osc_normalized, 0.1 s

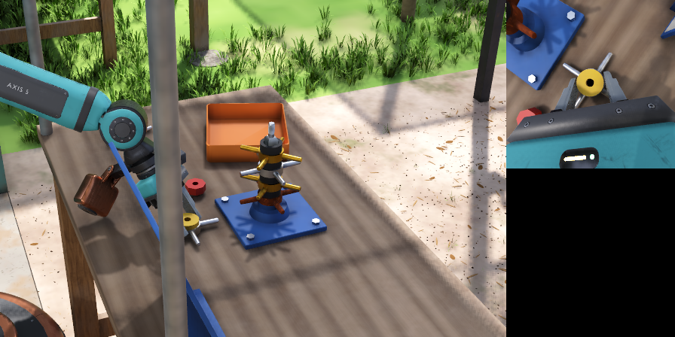R 517 -270 20, 38 -40 -83, -72 -70 0, 48. Camera 103 -1528 951, 34 78 -52, 92 -40 1

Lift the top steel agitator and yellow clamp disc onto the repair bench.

[0.000, -0.001, -0.002, 0.000, 0.000, 0.000, 0.36]
